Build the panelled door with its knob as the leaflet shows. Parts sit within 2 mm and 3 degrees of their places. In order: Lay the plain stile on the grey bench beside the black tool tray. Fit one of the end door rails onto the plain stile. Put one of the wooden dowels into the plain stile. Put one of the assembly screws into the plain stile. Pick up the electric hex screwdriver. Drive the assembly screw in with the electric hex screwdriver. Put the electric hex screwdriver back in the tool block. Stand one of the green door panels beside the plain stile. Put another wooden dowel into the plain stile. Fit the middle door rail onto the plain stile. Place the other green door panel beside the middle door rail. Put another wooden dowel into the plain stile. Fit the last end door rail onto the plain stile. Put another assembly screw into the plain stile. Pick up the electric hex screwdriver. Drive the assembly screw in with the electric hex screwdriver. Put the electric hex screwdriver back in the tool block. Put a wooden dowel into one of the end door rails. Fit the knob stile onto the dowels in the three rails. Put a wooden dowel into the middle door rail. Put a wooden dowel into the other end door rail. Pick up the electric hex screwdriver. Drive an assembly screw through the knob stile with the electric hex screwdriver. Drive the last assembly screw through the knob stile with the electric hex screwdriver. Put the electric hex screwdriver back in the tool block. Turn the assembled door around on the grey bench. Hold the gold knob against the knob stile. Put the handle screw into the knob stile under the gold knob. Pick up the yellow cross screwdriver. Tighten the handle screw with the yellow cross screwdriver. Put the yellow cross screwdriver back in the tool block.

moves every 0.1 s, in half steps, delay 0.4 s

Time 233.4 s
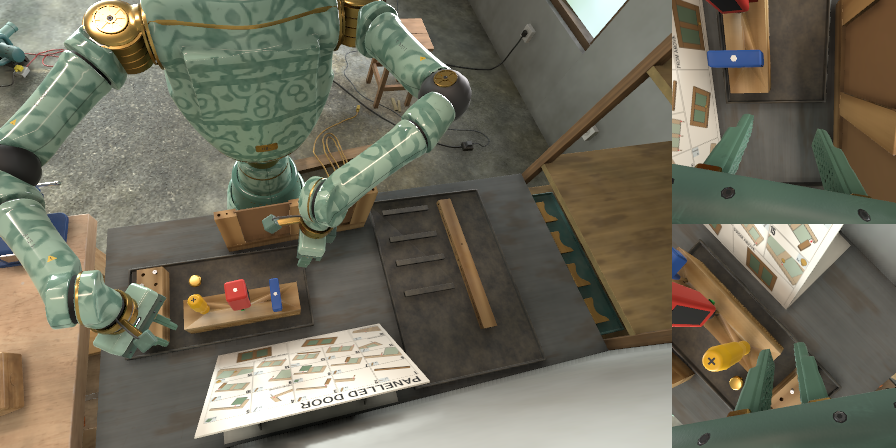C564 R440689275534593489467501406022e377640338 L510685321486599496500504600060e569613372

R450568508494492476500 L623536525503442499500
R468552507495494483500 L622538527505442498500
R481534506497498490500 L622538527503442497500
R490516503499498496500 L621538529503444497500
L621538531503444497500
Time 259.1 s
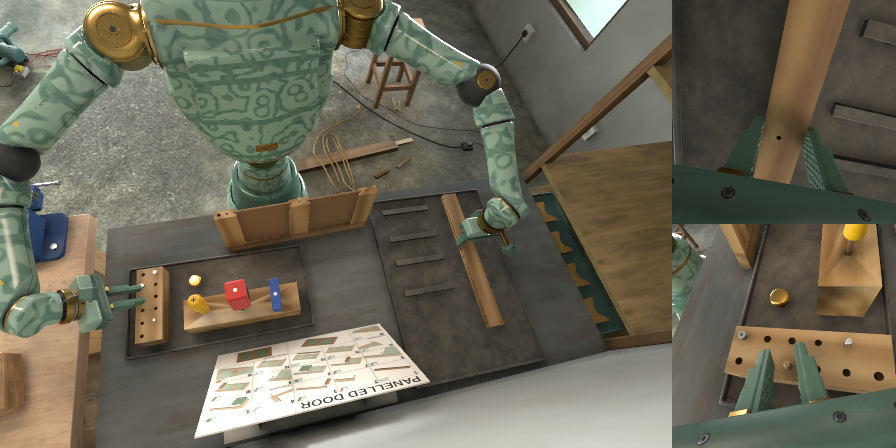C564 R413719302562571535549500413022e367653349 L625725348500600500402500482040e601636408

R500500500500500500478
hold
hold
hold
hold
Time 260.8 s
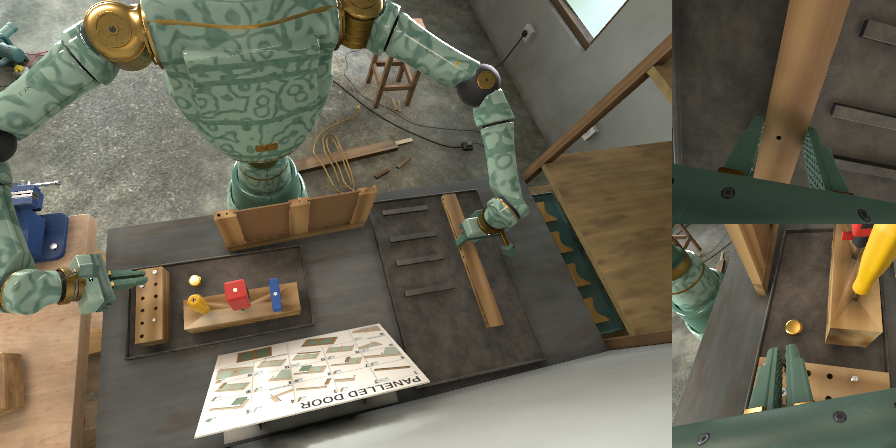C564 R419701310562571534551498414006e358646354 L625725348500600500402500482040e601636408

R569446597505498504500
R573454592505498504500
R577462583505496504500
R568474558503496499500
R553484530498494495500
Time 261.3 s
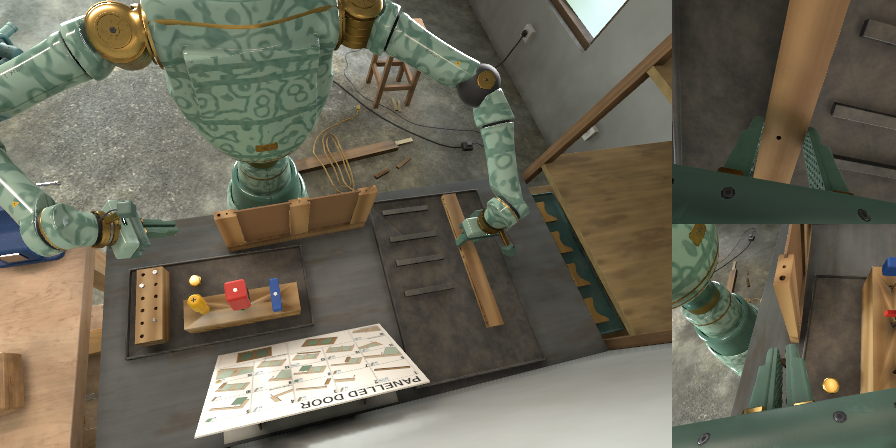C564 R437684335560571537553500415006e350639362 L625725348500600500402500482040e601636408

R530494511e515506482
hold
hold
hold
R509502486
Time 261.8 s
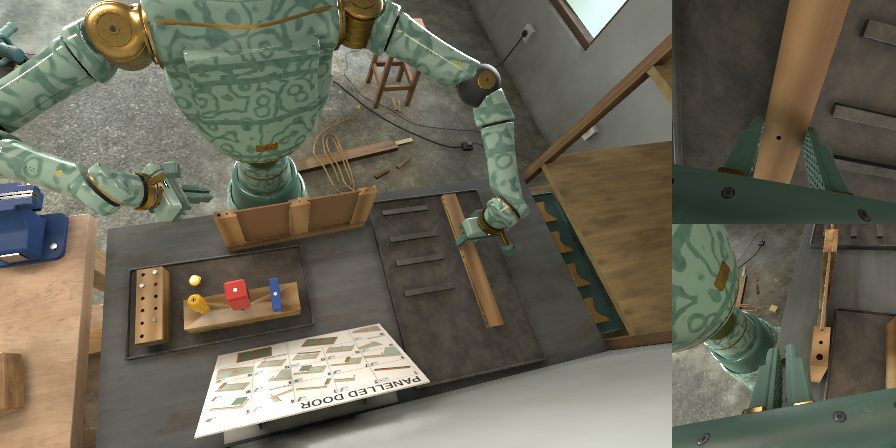C564 R453677350558571540556500417006e355642357 L625725348500600500402500482040e601636408

R520504475
R524506468
R521508471499500497500
R512510483
R504512495
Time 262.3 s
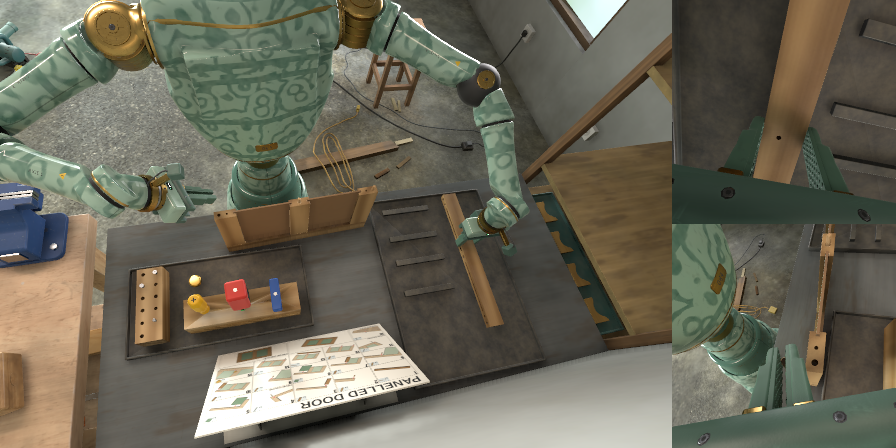C564 R455678348558571540556501417006e356642355 L625725348500600500402500482040e601636408

R500516500
R500518500
R500512500
R499508502
hold
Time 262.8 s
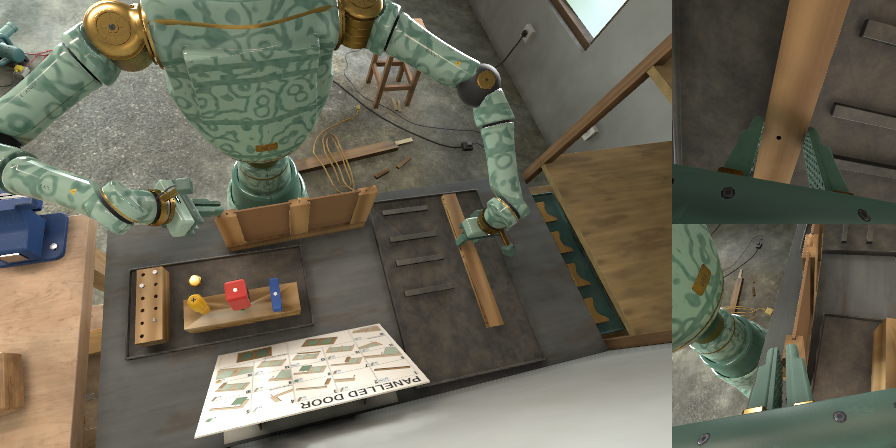C564 R459681343559571540556500417006e361645351 L625725348500600500402500482040e601636408

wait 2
R499510502
R499516502
R499518502
R499520502
R499524502
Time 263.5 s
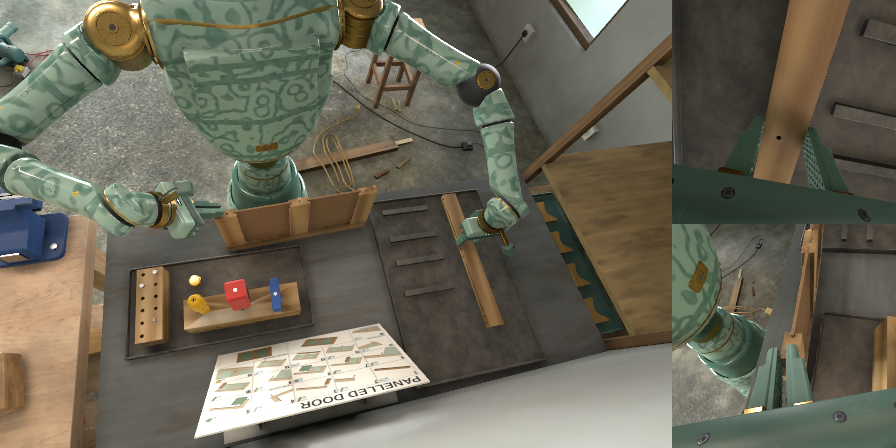C564 R459682343559570540556500417006e361646351 L625725348500600500402500482040e601636408

R499526502
R499526502
R499526502
hold
hold
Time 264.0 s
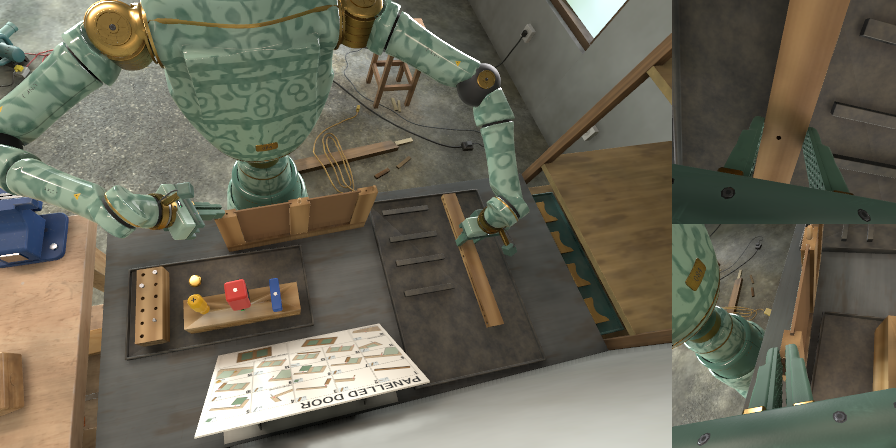C564 R459684343560570540556499417006e361646352 L625725348500600500402500482040e601636408

hold
R499510502
R499502502
R499500502
R499498502499500502516
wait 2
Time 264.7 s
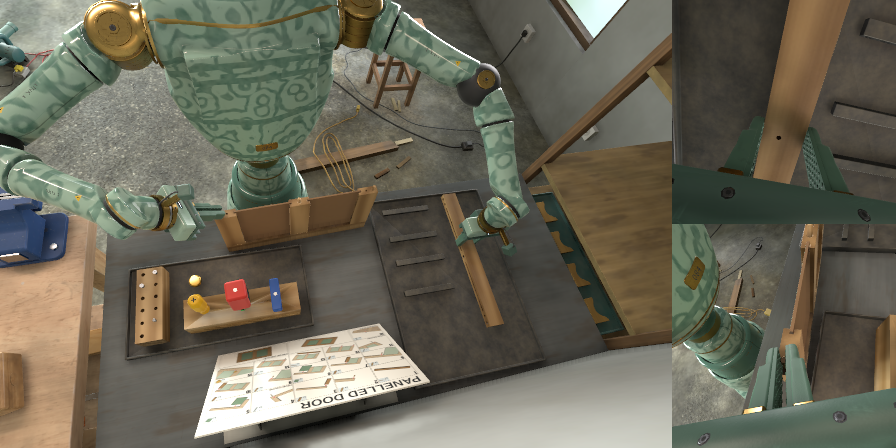C564 R459685343560570540556499417006e361647352 L625725348500600500402500482040e601637408

hold
hold
hold
R494482498
R489466494
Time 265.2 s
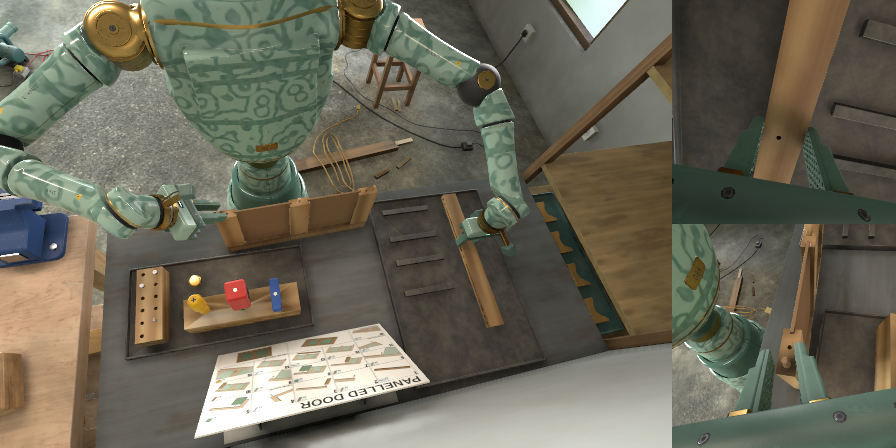C564 R459685343559570540556500417022e361647352 L625725348500600500402500482040e601636408

R486452493
R482448491499500502500
R464454483497500501500
R442468473
R418484462
R407498456502498501500
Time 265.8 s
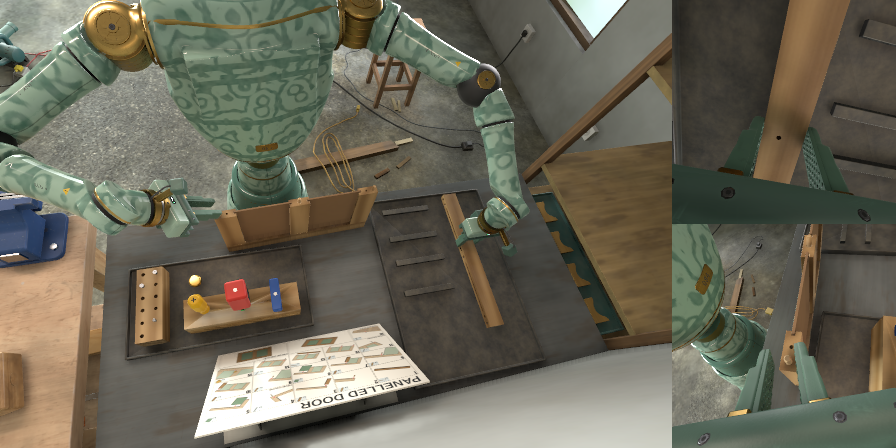C564 R457677342559571540556500417022e360644352 L625725348500600500402500482040e601636408

R408508454
R416512455
R436512464
R458508474
R479504486
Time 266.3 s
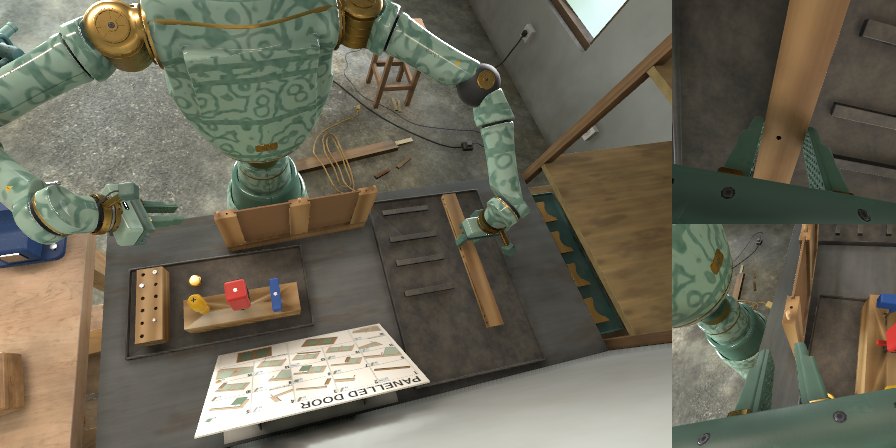C564 R438672333558571540557500418022e353637358 L625725348500600500402500482040e601636408

hold
hold
hold
hold
hold
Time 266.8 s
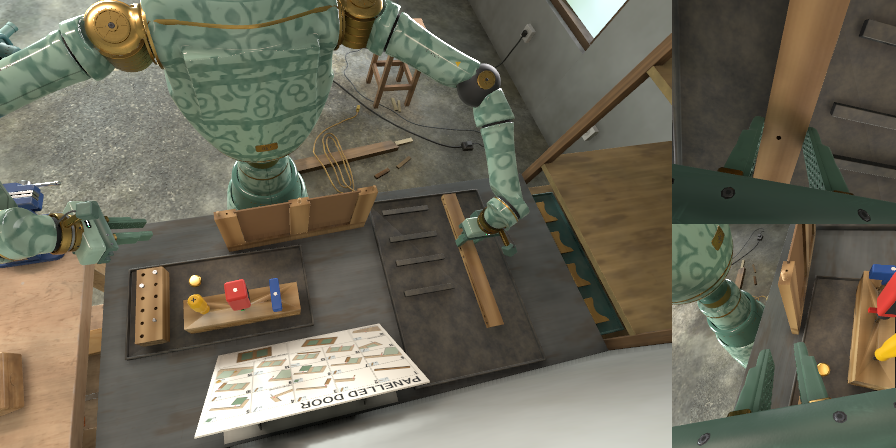C564 R426673325558571540557500418022e350635361 L625725348500600500402500482040e601636408

R500496500 L500494500
R499488502e499490502 L500484500e499490502
R499474502e501480504 L500472500e497480503
R499460502498500499500e501470504 L500458500e495468502
R499452502e503468503 L499450502e496462505
R499446502e503464503 L500444500e497458508
R499456502e501464503 L500452500e496462505
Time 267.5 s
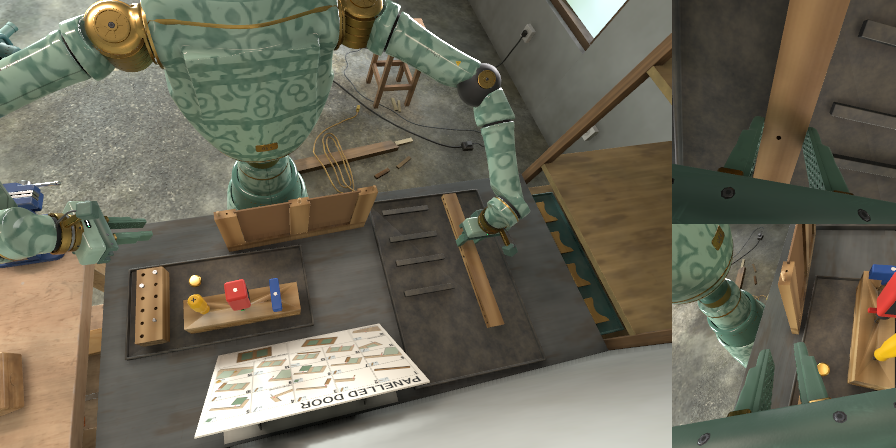C564 R426672325558571540557500418022e350634361 L625724348500600500402500482040e601636408

R500464500e502466501 L500462500498500499500e495466502
R500464500e504466501 L499462502e495466502
R499454502e503462503 L500452500e494460500
R497454501e501458503 L499452502e494460500
R497452501e502458501 L498450499e494458500
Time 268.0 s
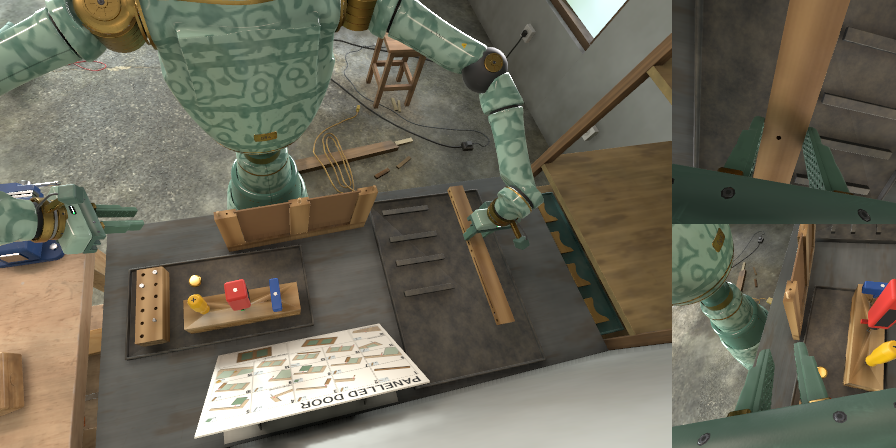C564 R426660326558571539557499418022e351626361 L625712348500600500402500482040e600626409

R500452500e502458501 L500450500e494458498
R500454500e502456501 L500452500e494456498
R499456502e502458501 L499454502e494458498
R499454502e502458501 L499452502e494458498
R500454500e502458501 L500452500e494460498
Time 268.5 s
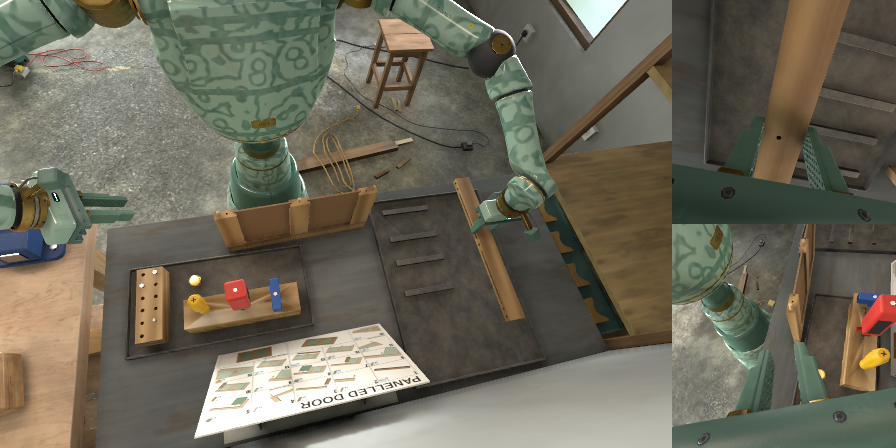C564 R426649326558571540557499418022e352615362 L625701348500600500402500481040e598616409

R500460500e502458501 L500460500500500500500e493464495
R499472502e502464501 L499470502e491470495
R499484502e502480501 L500482500
hold
hold
